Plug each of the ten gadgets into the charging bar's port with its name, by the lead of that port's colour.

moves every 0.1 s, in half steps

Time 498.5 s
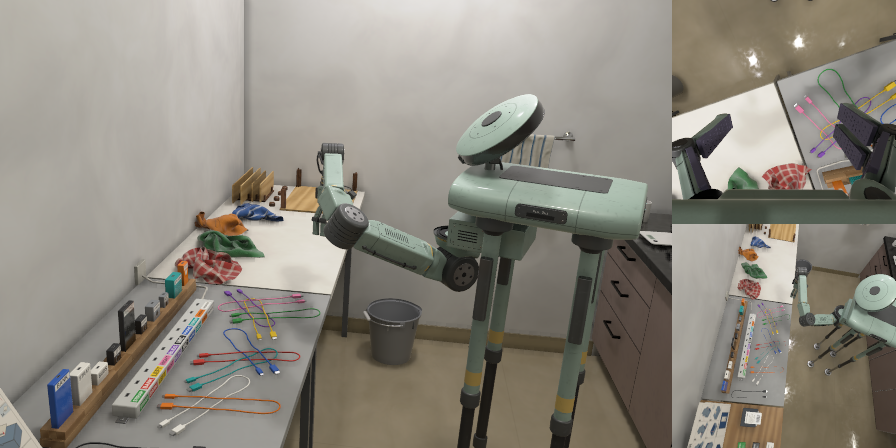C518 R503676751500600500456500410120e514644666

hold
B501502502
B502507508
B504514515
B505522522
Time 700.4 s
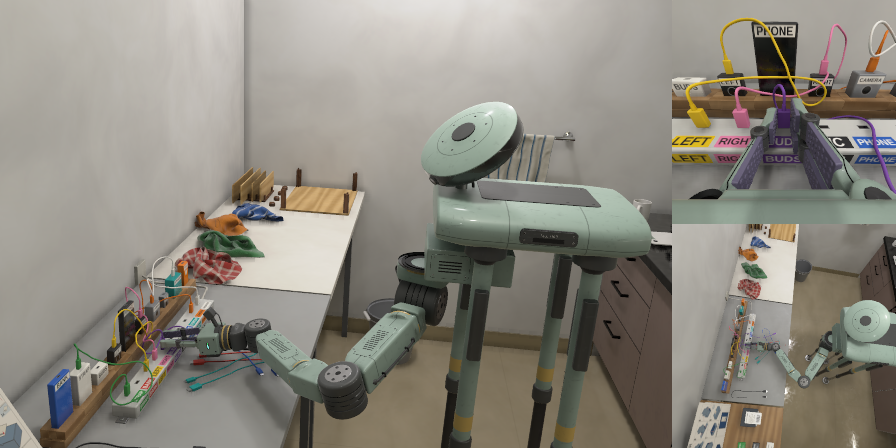C518 R401720640402517512512500599016e514702560

R499500502499500496516
hold
hold
hold
hold
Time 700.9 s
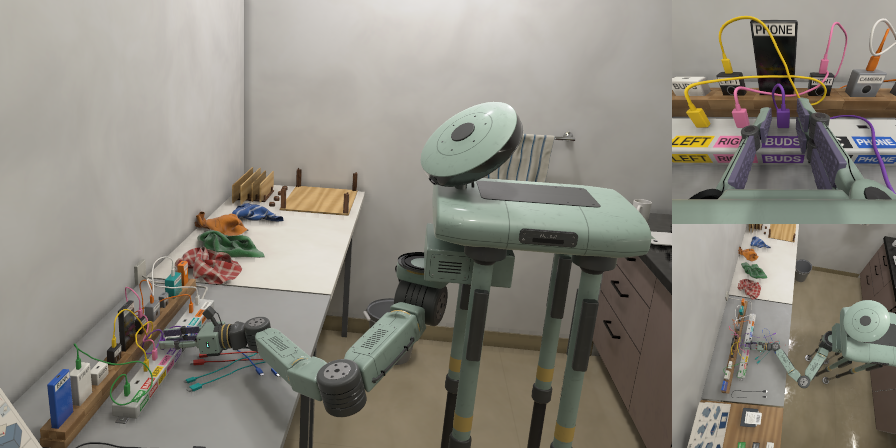C518 R401720641403519512512500599032e513700560

hold
hold
hold
R498496499501500504500
R496494501502500509468
R496496501500500508500
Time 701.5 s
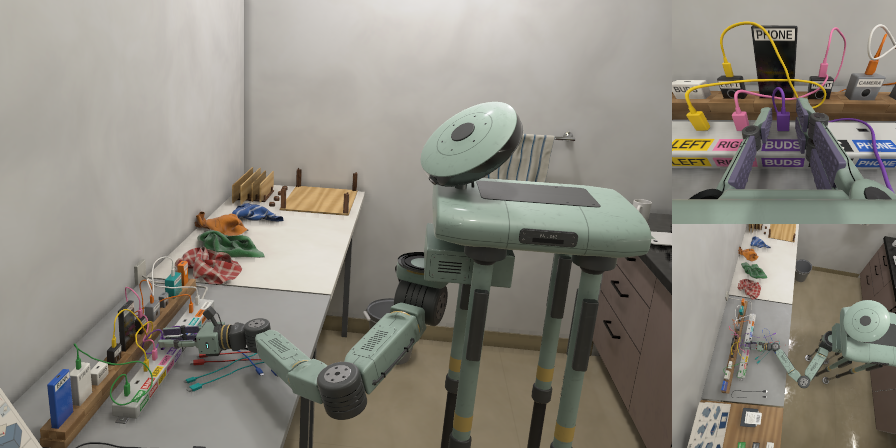C518 R400719641402515512512500599028e514702560

hold
hold
hold
hold
hold
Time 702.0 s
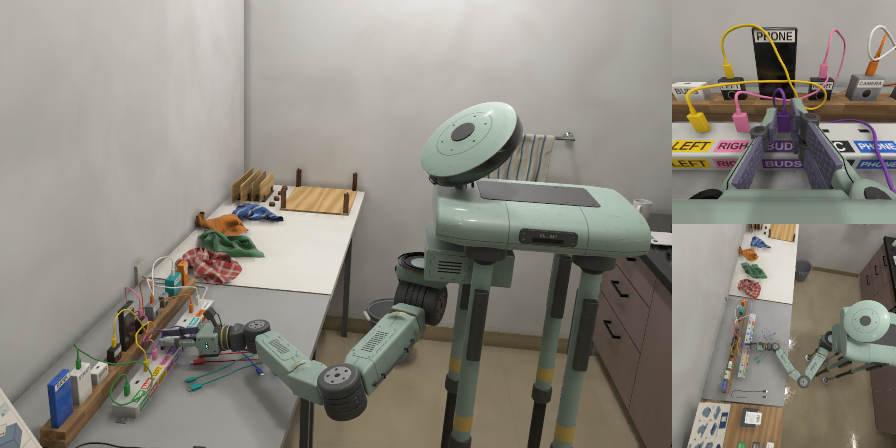C518 R400719640402514512512501599016e514703561

hold
hold
hold
R500508500
R500514500
R500522500
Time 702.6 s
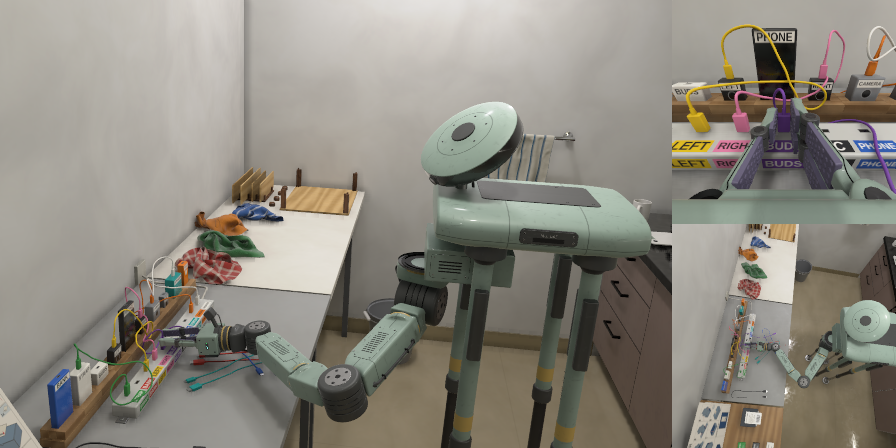C518 R400719641402513512512501599016e514704561

R499528502
R498530501
hold
hold
R498514501
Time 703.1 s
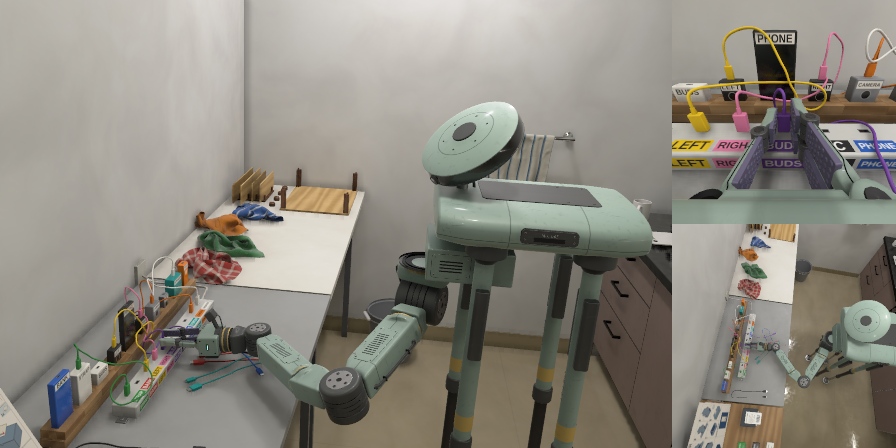C518 R400719640401511512512500599016e514706561

R499500502500500492514
R499496502
hold
hold
hold
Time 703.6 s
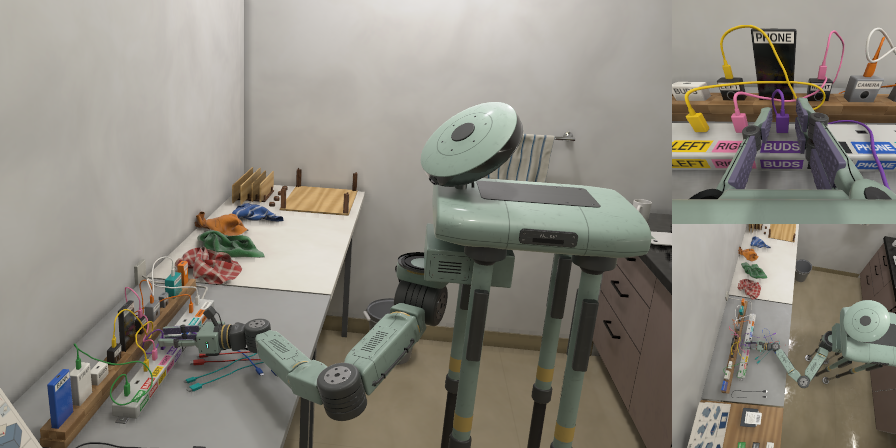C518 R400719641402514512512500599030e514703561

hold
hold
hold
R533492495498500499495
R564480493499498496500
R574460502498494485500
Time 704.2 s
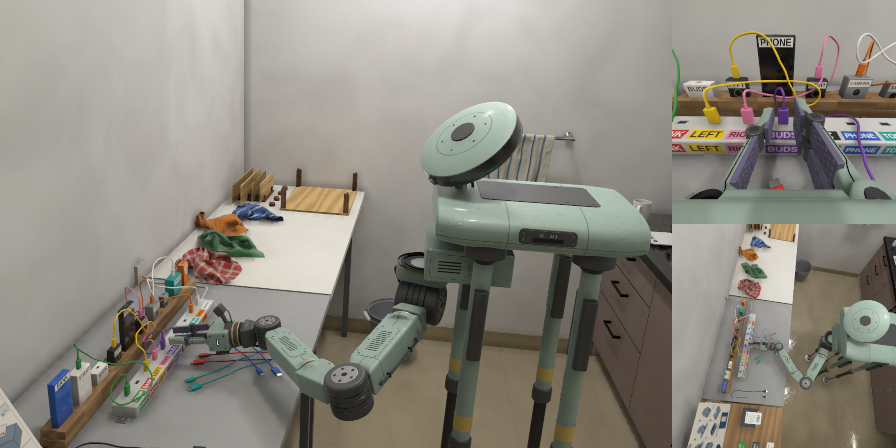C518 R409716640402517511511500599025e517701558

R563446514497490472500
R550442520498488464500
R539444524498488462500
R534452526498488462500
R534458528498488462500
